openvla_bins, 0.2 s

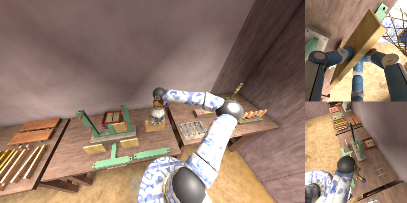R 28 143 727, -4 73 68, 18 67 -72, 5, tips 0 -13 146, 4 8 142, -6 7 144. Base. Head -10 43. Camera 942, 0 -73 -68

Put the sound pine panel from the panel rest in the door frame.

128 128 128 128 128 128 44 128 128 128 128 128 128 128 128 128 125 155 128 128 128
